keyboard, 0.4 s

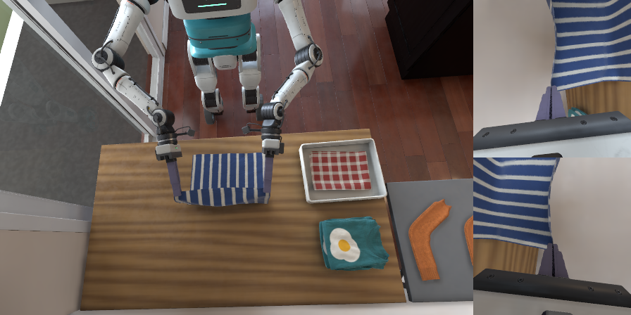R -264 860 150, 16 34 -93, 2 -94 -34, 2. L 43 859 158, -9 34 -94, -2 94 34, 2. Base. Camera 1899, -7 95 30, 100 7 0

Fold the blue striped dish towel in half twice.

R> f22 w24 e2 z2 L> f21 w16 e1
